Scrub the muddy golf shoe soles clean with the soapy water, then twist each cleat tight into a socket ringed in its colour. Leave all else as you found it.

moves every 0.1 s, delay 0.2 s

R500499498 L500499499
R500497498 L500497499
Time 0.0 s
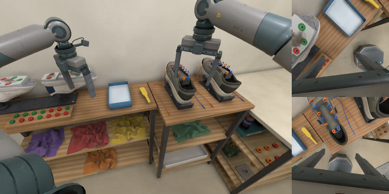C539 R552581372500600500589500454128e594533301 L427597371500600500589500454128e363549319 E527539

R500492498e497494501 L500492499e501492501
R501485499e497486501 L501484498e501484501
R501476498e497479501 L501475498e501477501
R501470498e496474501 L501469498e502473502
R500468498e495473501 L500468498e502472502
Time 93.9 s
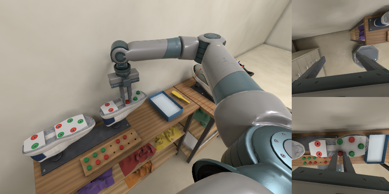C543 R477624367500600500597500522020e563555371 L339595233500600500583500555128e353548151 E467544

R501500500500564500500e497498500
R501500500500546500500
hold
hold
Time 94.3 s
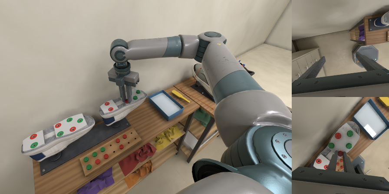C543 R478623367501600500588500453021e562553371 L339593233500600500583500555128e353547151 E467544

hold
hold
hold
R501500500500501501510
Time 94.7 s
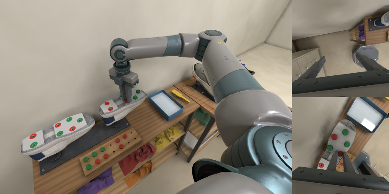C543 R478623367500600500584500446020e562553371 L339593233500600500583500555128e353547151 E467544

hold
hold
R501499499500500500500
R502492497500495500500
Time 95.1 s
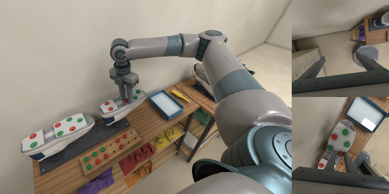C543 R478623367500600500584500445030e563553371 L339593233500600500583500555128e354547151 E467544

R503480492500486500500
R506476481500475500500
R510483465500467500500
R512497454500462500500
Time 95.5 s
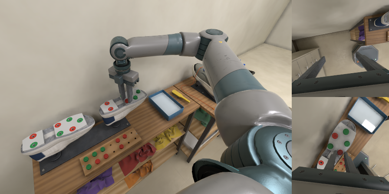C544 R478620365500600500588500453030e563552371 L339593233500600500583500555128e354547151 E467544

R511509450500460500500
R506521456500459500500
R499532466500459500500e486517503
R493542475499459500500e482521502 Le499497502
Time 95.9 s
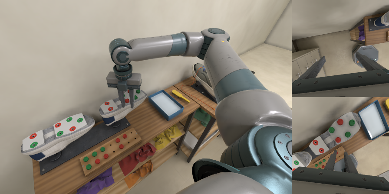C543 R481620349500600501600500502030e563553371 L339593233500600500583500555128e353547152 E467544

R490549481499459499500
R488552484499459500500
R487553485500459500500
R489552487500465501500
